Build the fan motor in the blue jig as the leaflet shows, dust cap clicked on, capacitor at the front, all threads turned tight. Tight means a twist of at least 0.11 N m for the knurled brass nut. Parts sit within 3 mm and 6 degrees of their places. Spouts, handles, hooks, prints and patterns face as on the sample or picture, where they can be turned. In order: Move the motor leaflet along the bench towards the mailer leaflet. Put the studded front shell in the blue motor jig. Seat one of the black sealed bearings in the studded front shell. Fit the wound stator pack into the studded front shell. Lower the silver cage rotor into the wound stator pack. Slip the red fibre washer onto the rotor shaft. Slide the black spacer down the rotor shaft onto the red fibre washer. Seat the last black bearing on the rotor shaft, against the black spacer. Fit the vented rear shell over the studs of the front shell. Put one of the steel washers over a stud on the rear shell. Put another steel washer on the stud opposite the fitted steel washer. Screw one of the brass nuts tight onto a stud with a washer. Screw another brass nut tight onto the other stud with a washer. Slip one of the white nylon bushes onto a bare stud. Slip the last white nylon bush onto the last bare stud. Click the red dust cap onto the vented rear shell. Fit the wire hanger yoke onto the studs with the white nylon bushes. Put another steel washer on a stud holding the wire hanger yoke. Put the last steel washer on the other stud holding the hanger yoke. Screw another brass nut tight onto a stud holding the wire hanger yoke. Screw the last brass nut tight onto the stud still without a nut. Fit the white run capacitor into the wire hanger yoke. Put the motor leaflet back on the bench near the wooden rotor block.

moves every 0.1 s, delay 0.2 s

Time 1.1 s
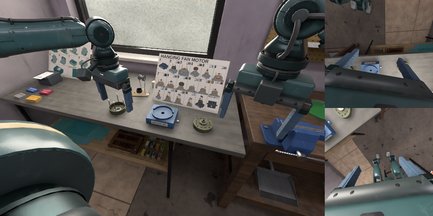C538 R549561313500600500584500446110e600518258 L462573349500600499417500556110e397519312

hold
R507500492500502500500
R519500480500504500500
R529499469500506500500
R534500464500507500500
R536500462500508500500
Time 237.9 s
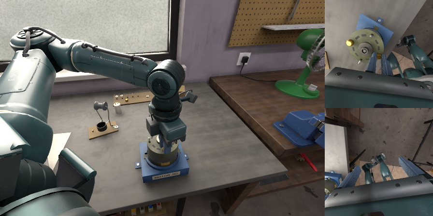C538 R598564262500600501558500418110e627529195 L501588316499600499533500406014e430527338

L500500499500445500500
L500500499500441500500e499496499
L500500500500440500500
L500500500500440500500e500493498
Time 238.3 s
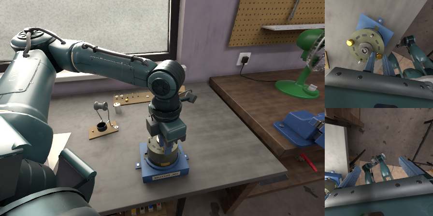C538 R598564262500600501558500418110e627529195 L501588316499600499553500415021e430527338

L500500500500441500500
L500500500500441500500
L500500500500441500500
L500500500500441500500e501493498
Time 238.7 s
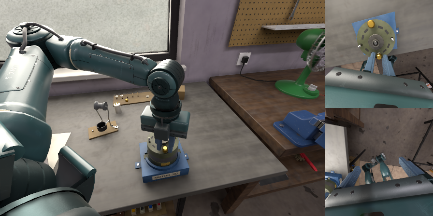C538 R598564262500600501558500418110e627529195 L501588316500600499599500486021e430524338

L500500500500441500500
L500500500500440500500
L500500500500439500500e501495499
L500500500500440500500
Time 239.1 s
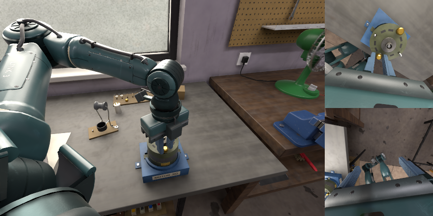C538 R598564262500600501558500418110e627529195 L501588316500600499577500564021e430522337

L500500500499441500500
L500500500499441500500e500495498
L500500500500440500500
L500500500500440500500
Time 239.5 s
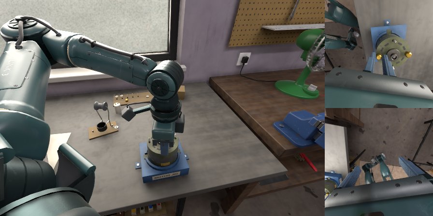C538 R598564262500600501558500418110e627529195 L501588316500600499500501600021e430521337

L500500500500440500500e501493498
L500500501500441500500
L500499500500440500500
L500500500499440500500e501493498
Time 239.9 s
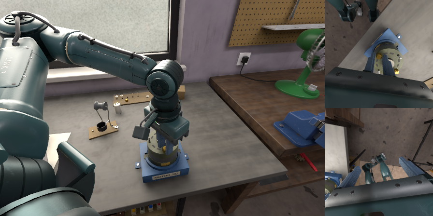C538 R598564262500600501558500418110e627529195 L502588316500600500425501566021e431519336

L500500500499441500500
L500500500500440500500
L500500500500440500500e501493497
L500500500500448500479
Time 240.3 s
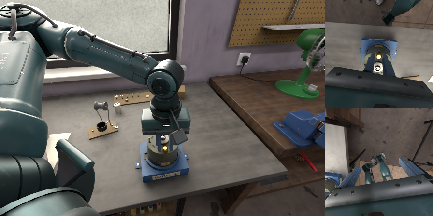C538 R598564262500600501558500418110e627529195 L502588316500600499401500486021e431516335

L500500500500488500500
L500500500500530500500
L500500500500553500500e499505502
L500500500500557500500
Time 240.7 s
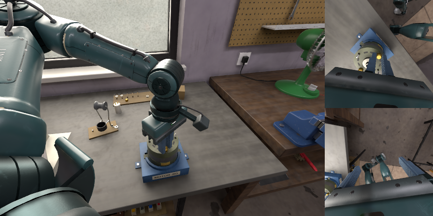C538 R598564262500600501558500418110e627529195 L502588316500600500427500432015e431514334

L500500500500558500500
L500500500500558500500e498506502
L500500500500558500500
L500500500500557500500
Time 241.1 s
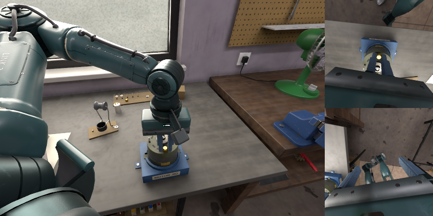C538 R598564262500600501558500418110e627529195 L502588316500600500400500504015e431517335

L499500500500557500500e499504501
L499500500500557500500
L499500500500558500500
L499500500500558500500e499505501
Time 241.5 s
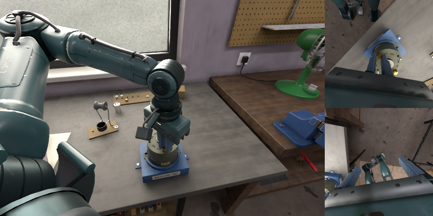C538 R598564262500600501558500418110e627529195 L502588316500600499435500576015e431519336

L499500500500558500500
L499500500500557500500
L499500500500557500500e500503501
L499500501500557500500
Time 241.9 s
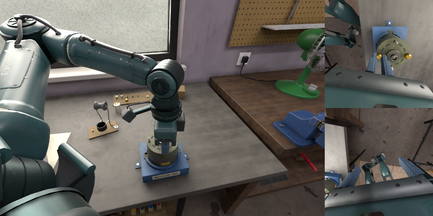C538 R598564262500600501558500418110e627529195 L502588316500600499513501599015e430521337

L499500501501558500500
L499500501501559500500e500505501
L499500501501557500500
L499500501501557500500e502502500
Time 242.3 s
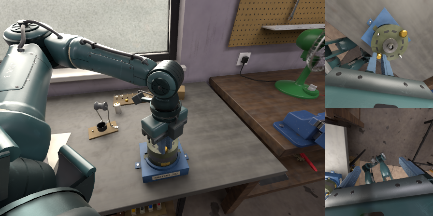C538 R598564262500600501558500418110e627529195 L502588316500600499582501557015e430524337

L499500501501558500500
L500500501500558500500
L500500500500558500500e500504501
L499500500500554500500
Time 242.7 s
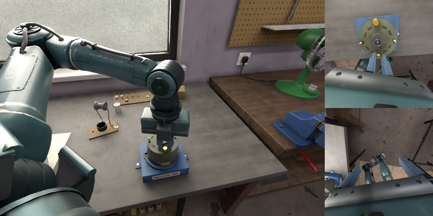C538 R598564262500600501558500418110e627529195 L501588316500600499598500479015e430525338

L499500500501535500500
hold
L499500500500503501500
hold
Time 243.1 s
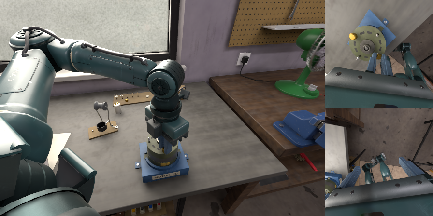C538 R598564262500600501558500418110e627529195 L502588316500600500561500421014e430527338

hold
L499500501500510500500
L499500501500518500500
L499500501500514500500
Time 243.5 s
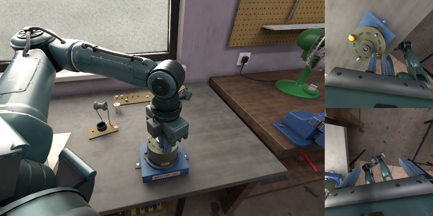C538 R598564262500600501558500418110e627529195 L502588316499600499559500419014e430526338

hold
L500500501
hold
L500500501501504500500
